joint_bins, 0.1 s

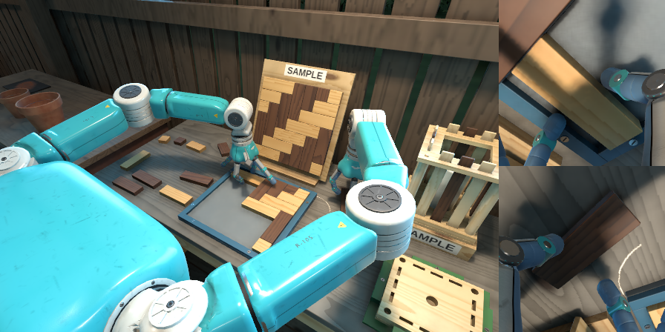R joints 96 51 -80 61 100 -90 -83, 611 -296 46, 0 0 -100, -37 93 0, 42, tips 0 -28 124, 96 0 108, 0 28 123, -94 0 111. L joints 104 24 -83 69 -78 81 -112, 527 -4 26, 3 -7 -100, -100 -5 -2, 44, tips 0 29 123, 96 0 109, 0 -29 123, -96 0 109. Torso joints 292. Base. Camera -3 -446 588, 62 50 -60, 61 -79 -4

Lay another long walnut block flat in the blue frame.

128 128 128 128 128 128 128 85 128 128 128 128 128 128 128 128 128 128 128 128 130 129 126 132 123 125 134 88 128 128 128 128 128 128 128 128 128 128 128 128 128 128 128 128
